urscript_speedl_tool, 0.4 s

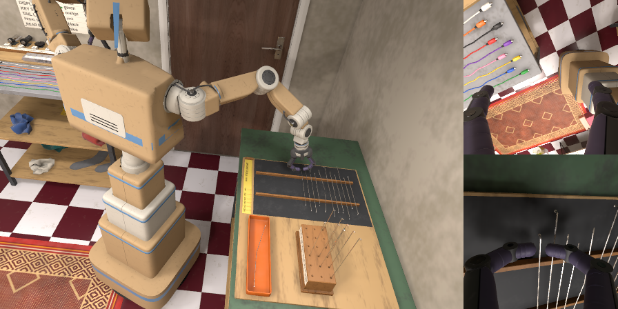R 410 1006 1016, 24 97 -2, 97 -24 -7, 11, tips 0 -14 130, 0 13 130. L -597 786 1540, 0 100 0, 88 0 -47, 126, tips 0 75 146, 0 -74 147. Base. Camera 1030, 6 68 73, 100 -9 0

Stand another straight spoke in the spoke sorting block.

speedl(in_tool([-0.001, -0.002, 0.016, 0.00, 0.00, 0.00]), a=5) # right
rq_move(237) # right
set_thumb([0.000, 0.008, 0.001]) # right
set_index([0.000, -0.006, 0.000]) # right
speedl(in_tool([0.000, 0.000, 0.000, 0.00, 0.00, 0.00]), a=5) # left
rq_move(0) # left
set_thumb([0.000, 0.000, 0.000]) # left
set_index([0.000, 0.000, 0.000]) # left
set_base([0.000, 0.000, 0.000])
